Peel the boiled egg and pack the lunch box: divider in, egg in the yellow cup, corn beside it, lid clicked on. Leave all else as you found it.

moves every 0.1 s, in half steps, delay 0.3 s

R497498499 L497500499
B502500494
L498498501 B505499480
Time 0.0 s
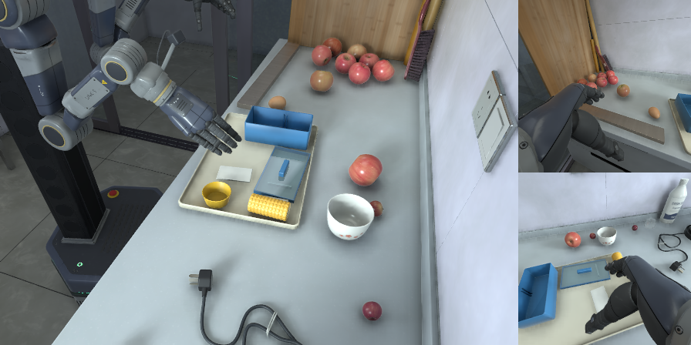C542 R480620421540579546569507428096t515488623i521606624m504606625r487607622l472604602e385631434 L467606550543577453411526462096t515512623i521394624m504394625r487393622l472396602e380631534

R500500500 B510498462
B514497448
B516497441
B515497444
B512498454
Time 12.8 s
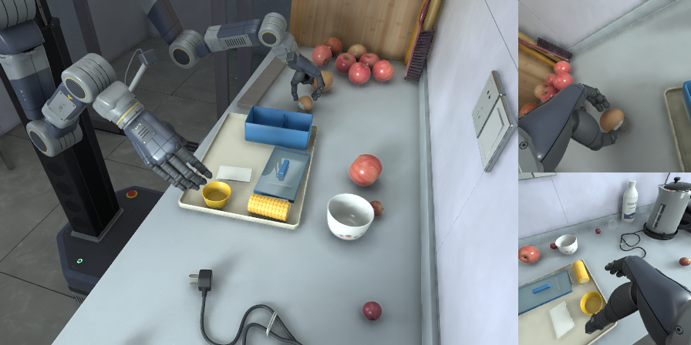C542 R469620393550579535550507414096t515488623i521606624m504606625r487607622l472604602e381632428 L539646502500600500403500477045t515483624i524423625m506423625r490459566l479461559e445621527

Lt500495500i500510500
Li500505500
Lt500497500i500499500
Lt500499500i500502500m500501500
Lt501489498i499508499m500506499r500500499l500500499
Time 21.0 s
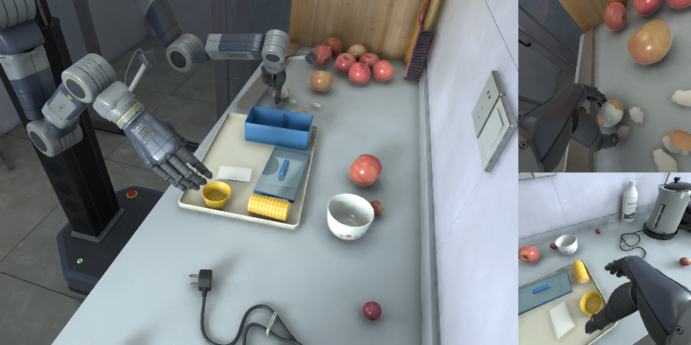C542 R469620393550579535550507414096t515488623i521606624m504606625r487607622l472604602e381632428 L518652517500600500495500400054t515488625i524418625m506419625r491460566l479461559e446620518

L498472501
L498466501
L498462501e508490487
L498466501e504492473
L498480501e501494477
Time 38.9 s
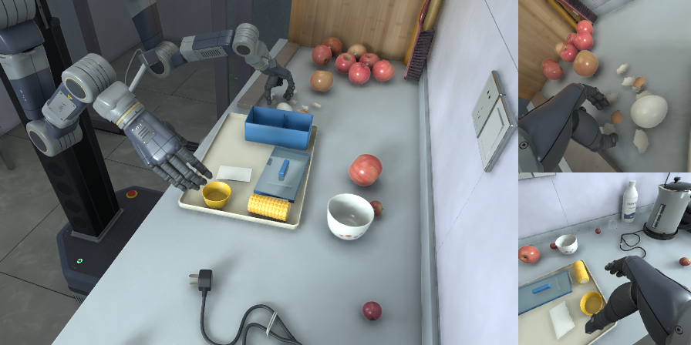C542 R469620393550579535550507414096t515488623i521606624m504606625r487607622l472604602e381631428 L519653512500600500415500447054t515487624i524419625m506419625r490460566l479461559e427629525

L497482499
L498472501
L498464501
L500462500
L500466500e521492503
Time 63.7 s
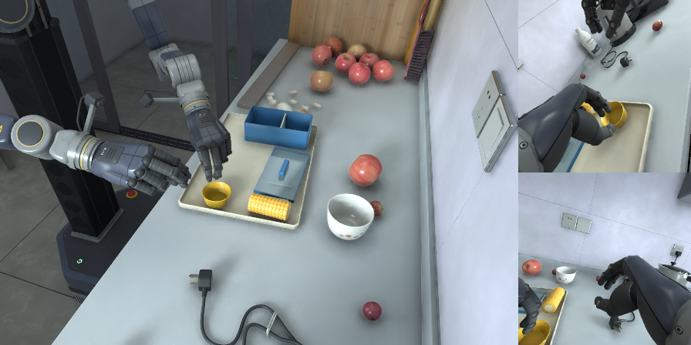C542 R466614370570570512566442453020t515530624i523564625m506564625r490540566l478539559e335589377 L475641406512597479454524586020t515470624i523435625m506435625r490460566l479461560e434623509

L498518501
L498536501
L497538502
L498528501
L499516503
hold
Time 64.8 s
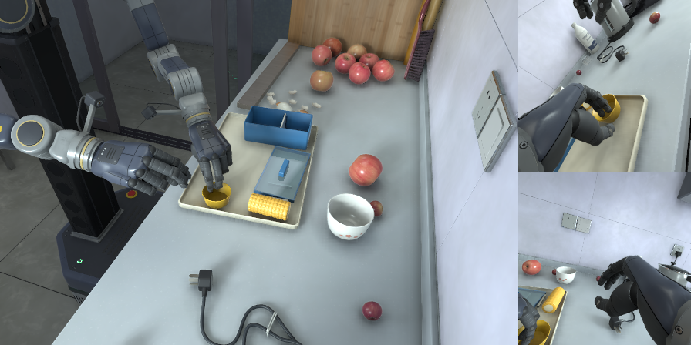C542 R466614370570570512566442453020t515530624i523564625m506564625r490540566l478539559e335589377 L475649406512597479454524586020t515470624i523435625m506436625r490460566l479461560e432625511

Lt500497500i500505500m500505500
Lt500497501i500505500m500505500
Lt500497501i500505500m500506500
Lt500496500i500505500
Lt500497499i500501499m500501499
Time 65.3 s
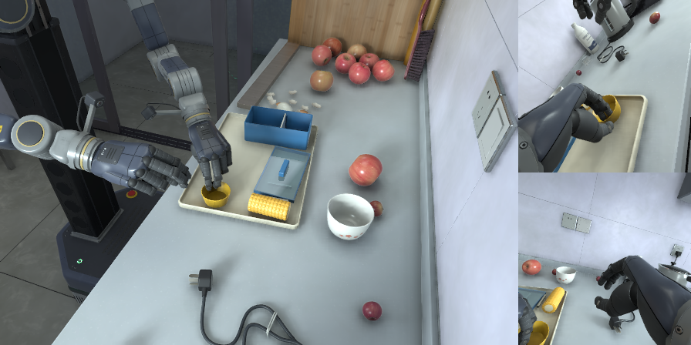C542 R466614370570570512566442453020t515530624i523564625m506564625r490540566l478539559e335589377 L475649406512597479454524586006t515465624i523444626m506444626r490460566l479461560e432624510

Lt501493497i499502498m500502498r500500499l500499499
Lr500500497l501500497
Lt501493498i500503499m500504498l501500497
Lr500500497
Lt500494499r500500497l500500498
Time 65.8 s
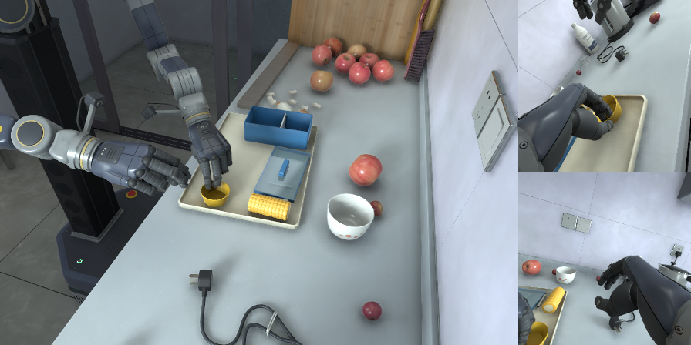C542 R466614370570570512566442453020t515530624i523564625m506564625r490540566l478539559e335589377 L475649406512597479454524586001t515463624i523446625m506447626r490460565l479461559e432624510

hold
L499494503
L499474503r499499498l500499498
L503446505
L511418517502502503500
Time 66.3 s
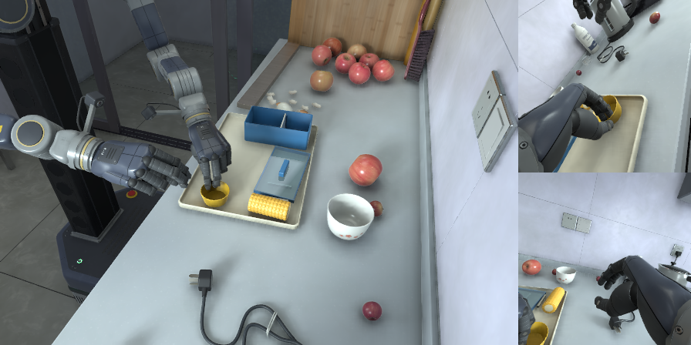C542 R466614370570570512566442453020t515530624i523564625m506564625r490540566l478539559e335589377 L475649406512597479454524586001t515463625i524447625m506447625r490460561l479461555e432624510

L524404532505502504500
L549422558508502504500
L569454584511504505500e541486518
L580478596511504505500
L581492598509504503500
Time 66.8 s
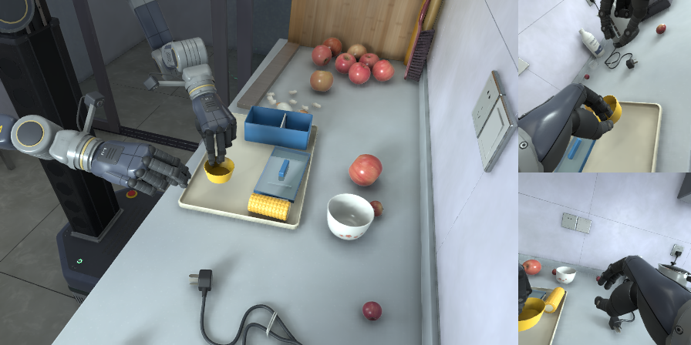C542 R466614370570570512566442453020t515530624i523564625m506564625r490540566l478539559e335589377 L479631410510598481455522586001t515463625i524447625m506447625r490459559l478460554e436622508

L581498598509504503500
L581500598511502505500
L582498596509502506500
L582498596509504506500
L578498594509504503500
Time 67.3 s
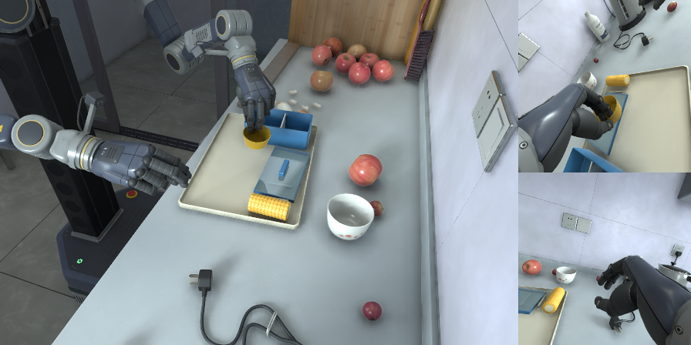C542 R466614370570570512566442453020t515530624i523564625m506564625r490540566l478539559e335589377 L500627436505599490457511590001t515463625i524447625m506447625r490459559l478460554e445619515

L575498589509502503500t501493498r500499500
L557498570507502503500
L537498547506502501500
L517500525
L504498509
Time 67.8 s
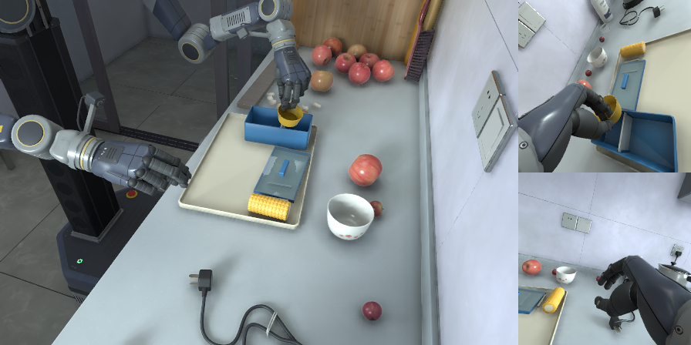C542 R466614370570570512566442453020t515530624i523564625m506564625r490540566l478539559e334589377 L522627461501600498459502591001t515463625i524447625m506447625r490459559l478460554e455613521

hold
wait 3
L497500499
hold
hold
hold
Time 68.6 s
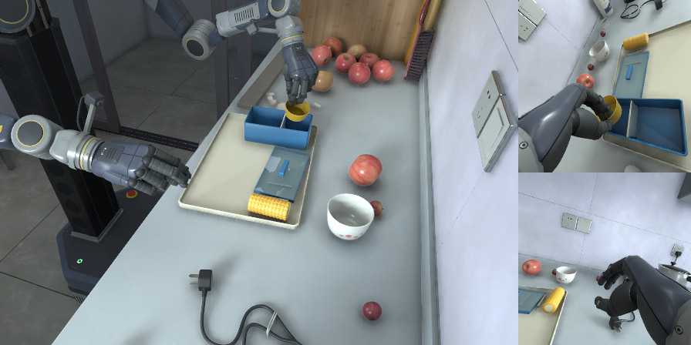C542 R466614370570570512566442453020t515530624i523564625m506564625r490540566l478539559e334589377 L525627466500600500460500592001t515463625i524447625m506447625r490459559l478460554e458611523

L498516501
L500534500
L500544500
L501544502
L499544503
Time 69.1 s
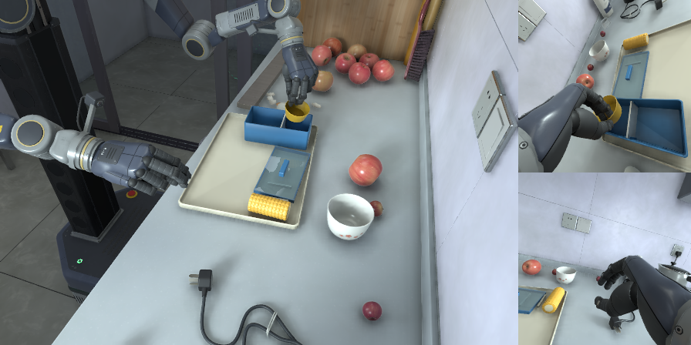C542 R466614370570570512566442453020t515530624i523564625m506564625r490540566l478539559e334589377 L525628465500600500460500592001t515463625i524447625m506447625r490459559l478460554e457611523

L498542501
L497534502
L497524502t501495499i499502500m500503499
L502512499t500498500i500501500m500501500
L502506496t500501500i500499500m500499500
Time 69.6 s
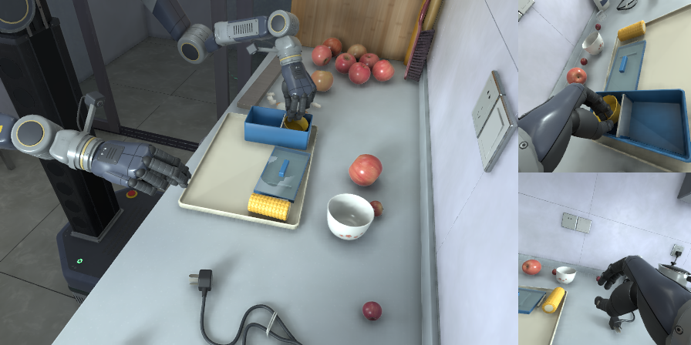C542 R466614370570570512566442453020t515530624i523564625m506564625r490540566l478539559e334589377 L525640465500600500460500592001t515463625i524447625m506447625r490459559l478460554e454615523

Lt500502500i500498500m500498500
Lt500503499i500496499m500497499
L498498501t500504500i500495500m500496500
Lt500503500i500495500m500495500r500500502l500500502
Lt500501500l500501504
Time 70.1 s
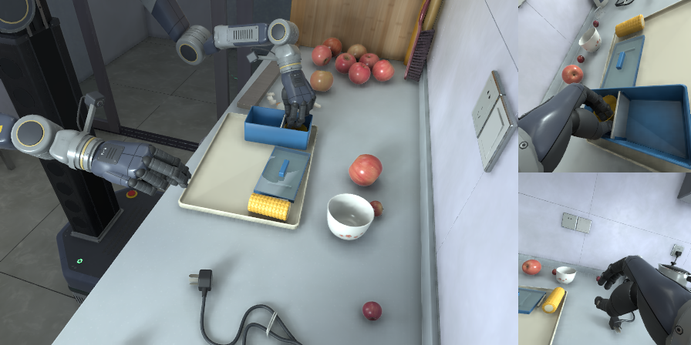C542 R466614370570570512566442453020t515530624i523564625m506564625r490540566l478539559e334589377 L526644464500600500460500592004t515464625i524445626m507445626r490459559l478460554e453615523

hold
Lr500500502l501501503
L498494501
L498476501r500500502l501500502
L499454503500496500500t500503500i500496500m500496500r500500502l500500501
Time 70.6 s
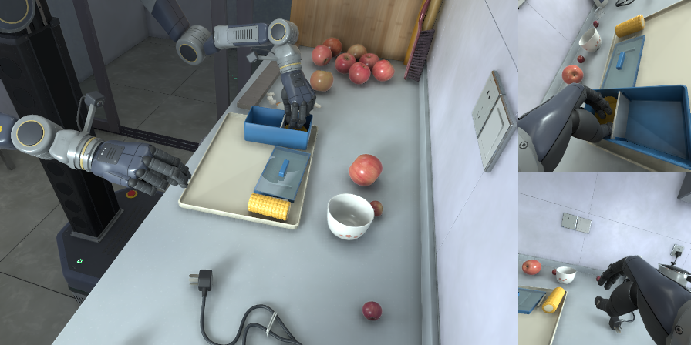C542 R466614370570570512566442453020t515530624i523564625m506564625r490540566l478539559e334589377 L526644464500600500460500592013t515467625i524440625m507440626r490459561l478461557e453615523

L498440511504484499500t500512500i500488500m500488500r500500502
L496438519511470498500t500518500i500482500m500482500
L495454525515456497500r500501501
L495476528517444496500r500501501
L494492531519440497500
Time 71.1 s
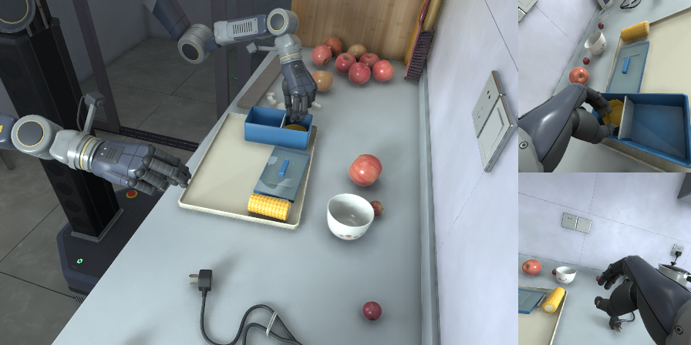C542 R466614370570570512566442453020t515530624i523564625m506564625r490540566l478539559e334589377 L526636465501600501455499589022t515471625i524435625m507434626r490459564l479461559e454614523

L494498531521440495500
L496498529521442495500
L496500529519442497500
L499500530518440495500
L499500530520440494500
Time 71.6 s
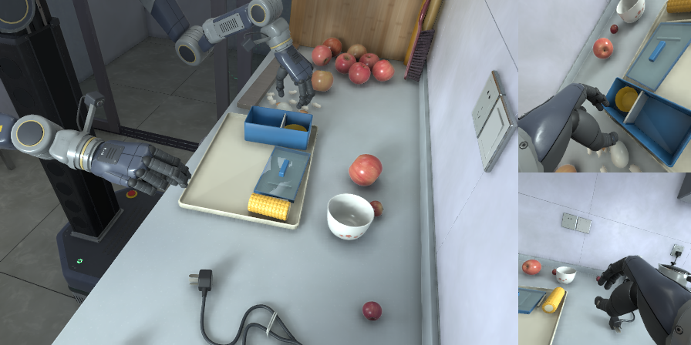C542 R466614370570570512566442453020t515530624i523564625m506564625r490540566l478539559e334589377 L525630473499598518418489556050t515486625i524421625m507421626r490460566l478461559e453615521

L497500531521442495500
L497500531521442495500
L497504531521440495500
L497512531518440495500
L498530533518444495500
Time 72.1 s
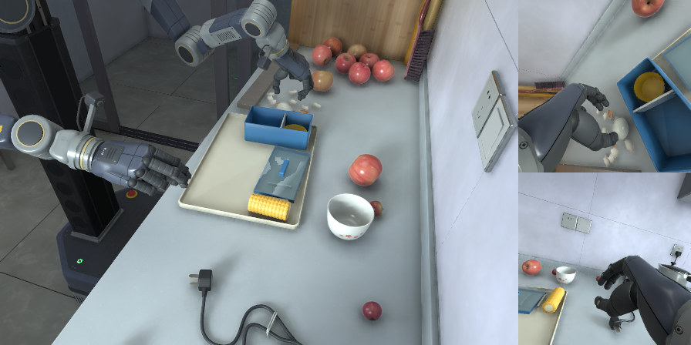C542 R466614370570570512566442453020t515530624i523564625m506564625r490540566l478539559e334589377 L524630481489594533401488501050t515486625i524421625m507420626r490460566l478461559e454612515

L496548534517448496500
L497552528514458495500
L497546521511472498500
L499526513504486499500
hold
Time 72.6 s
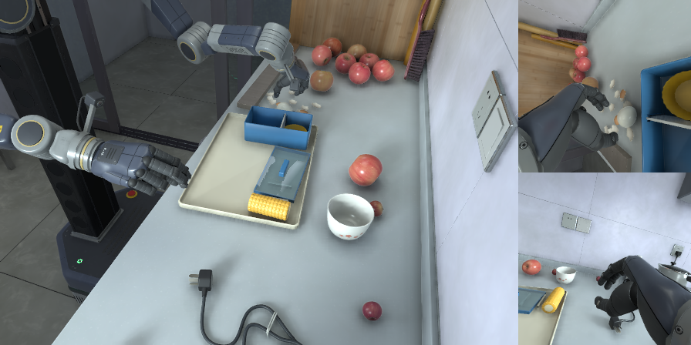C542 R466614370570570512566442453020t515530624i523564625m506564625r490540566l478539559e334589377 L523636490473588539414496449050t515486625i524421625m507420626r490460566l478461559e458607508

hold
hold
L498518501500496500500
L498536501500492500500
L499538503
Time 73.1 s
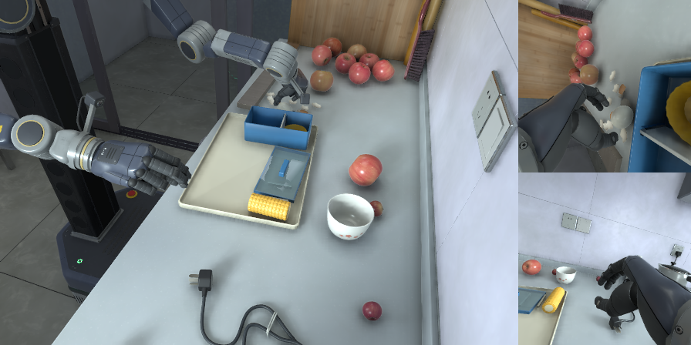C542 R466614370570570512566442453020t515530624i523564625m506564625r490540566l478539559e334589377 L522642492469587539422500437050t515486625i524421625m507420626r490460566l478461559e458606506

L501528502
L498516501
hold
hold
L499498503t500495500i500504500m500505500
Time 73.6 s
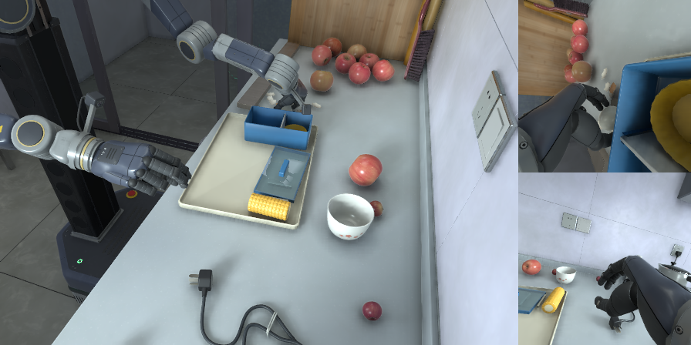C542 R466614370570570512566442453020t515530624i523564625m506564625r490540566l478539559e334589377 L523650492467586538424500435050t515486625i524421625m507420626r490460566l478461559e458605505

Lt500494500i500505500
Lt500494500i500505500m500506500
Lt500495500i500505500m500506500
Lt500496500i500505500m500506500
Lt500499500i499500500m499501500
Lt500494499i499501500m499502499r500500499
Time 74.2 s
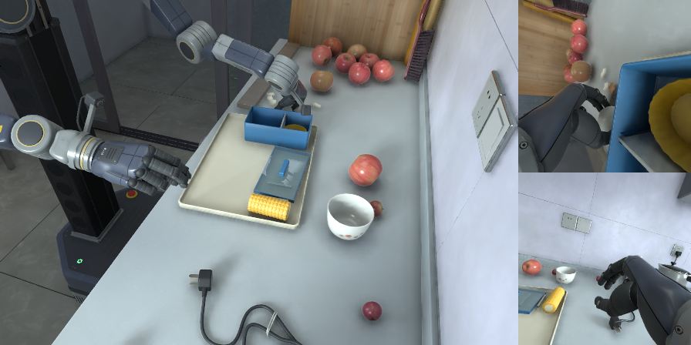C542 R466614370570570512566442453020t515530624i523564625m506564625r490540566l478539559e334589377 L523650492467586538424500435040t515481625i524425625m507426626r490460566l478461559e458606505

Lt500490498i499503499m500504498r500500497l501500497
hold
Lt500490498i500505499m500506498r500500497
Lr500500497l501499497
hold
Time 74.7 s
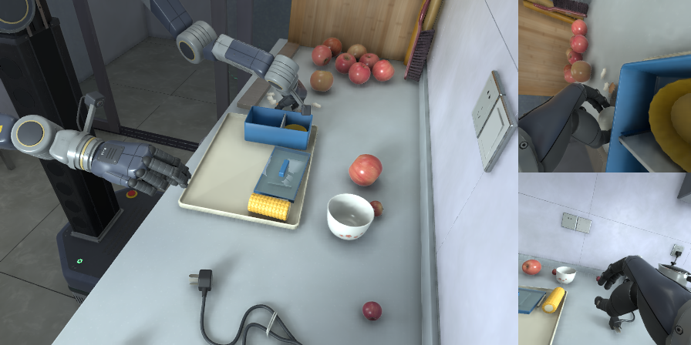C542 R466614370570570512566442453020t515530624i523564625m506564625r490540566l478539559e334589377 L523650492467586538424500435037t515479625i523427626m506428626r490460564l479461558e458606505

Lr500500497l500499498
L498496501r500499497l500500498
L498478501
L499454498499500498500r500499498l500499498
L501426487494500495500
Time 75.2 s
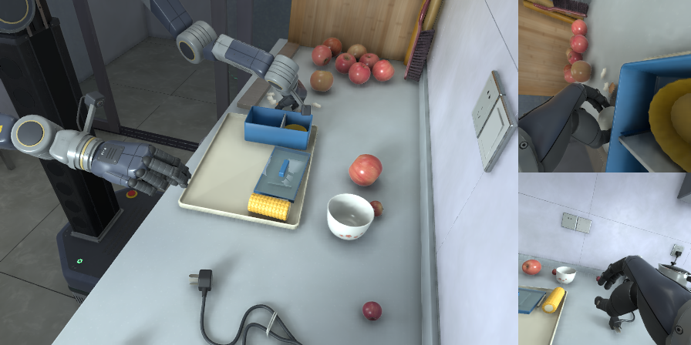C542 R466614370570570512566442453020t515530624i523564625m506564625r490540566l478539559e334589377 L523650492467586538424500435036t515479624i524427625m506428625r490460559l479460554e458606505

L501410470486500490500e515482497
L505426439475504481500r499499499l500499499e508486490
L507454413466506472500
L508478401463506470500
L506490406463506470500
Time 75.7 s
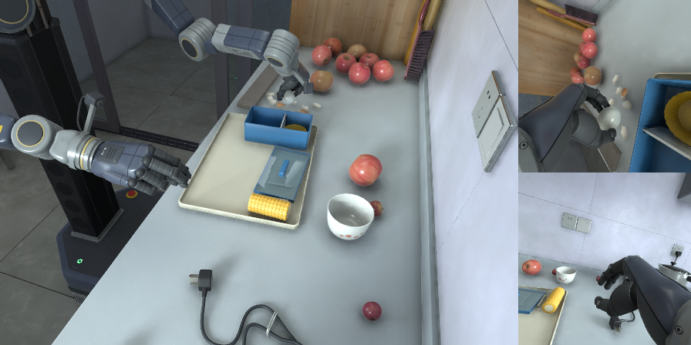C542 R466614370570570512566442453020t515530624i523564625m506564625r490540566l478539559e334589377 L523634486473591531424500435036t515479624i524427625m506428625r490459557l478459552e459604505

L505498429470504477500
L503498454480504485500
L501500477490502492500
hold
hold
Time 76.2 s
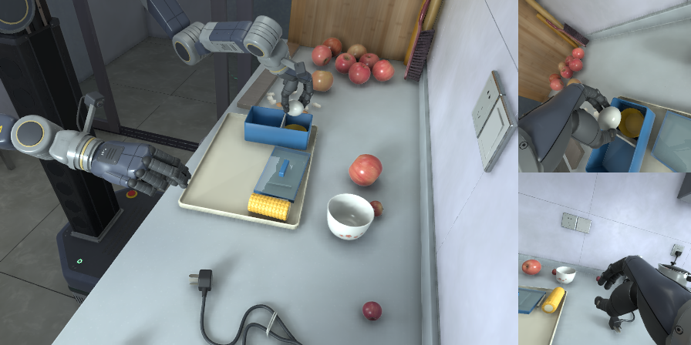C542 R466614370570570512566442453020t515530624i523564625m506564625r490540566l478539559e334589377 L526630462498600503421500439036t515479624i524427625m506428625r490458556l478458551e456604500

hold
hold
hold
L499498506
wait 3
L497518499
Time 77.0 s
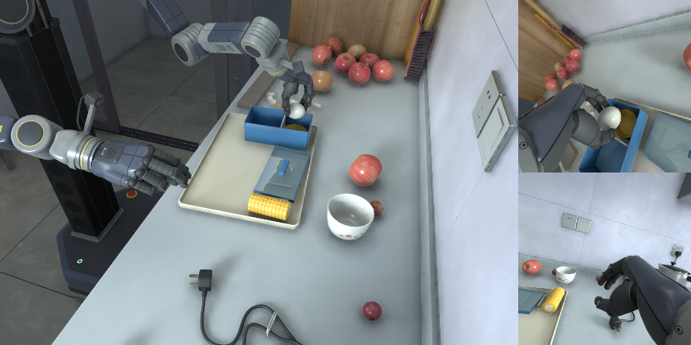C542 R466614370570570512566442453020t515530624i523564625m506564625r490540566l478539559e334589377 L527630460500600500420500440036t515479624i524427625m506428625r490458556l478458551e455605499

L496538498
L494548499
L497546502
L498540504
L499530503t501493499i499504500m500504499r500499499
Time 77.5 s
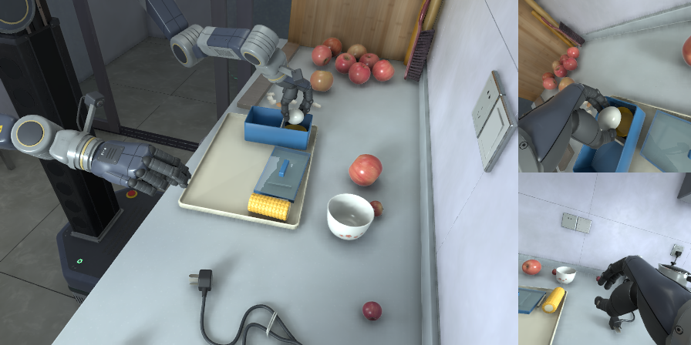C542 R466614370570570512566442453020t515530624i523564625m506564625r490540566l478539559e334589377 L526636460500600500420500440036t515479624i524427625m506428625r490458556l478458551e454606500

L498516501t500498500i500501500m500501500r500499500
Lt500501500i500499500m500499500r500501500
Lt500502500i500498500m500498500r500501500
Lt500503500i500497500m500497500
Lt500503500i500497500m500497500
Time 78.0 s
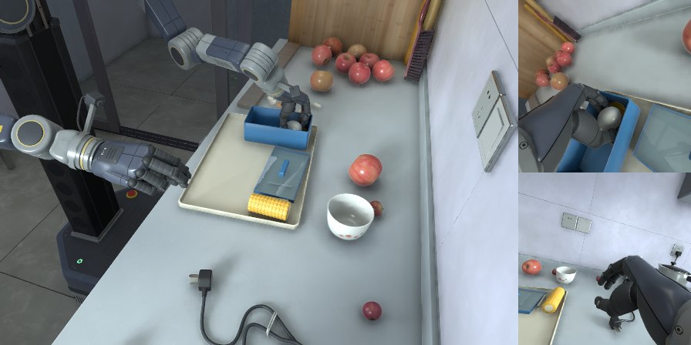C542 R466614370570570512566442453020t515530624i523564625m506564625r490540566l478539559e334589377 L526644460500600500420500440037t515480625i524427626m506428626r490457556l478458551e452609500

Li500498500
L499498503t500502500m500498500
Lt500502500
hold
Lt500502500m500498500
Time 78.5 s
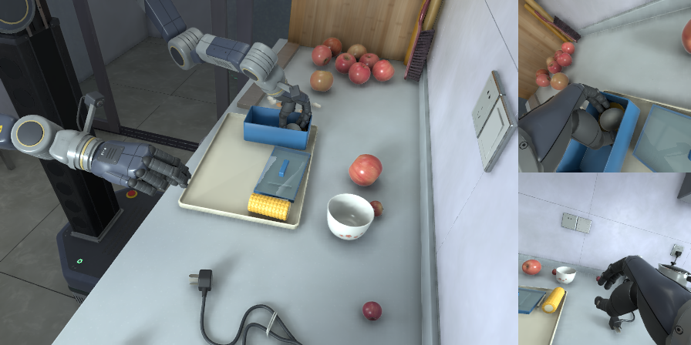C542 R466614370570570512566442453020t515530624i523564625m506564625r490540566l478539559e334589377 L526644460500600500420500440044t515482625i524423626m506424626r490458556l478458551e452609500

L499496503t500503500
L499494503
L499490503
L497488502
L497490502t500499500r500500501l500500501
Lr500501502l500501504
hold
Lr500501506l500500503
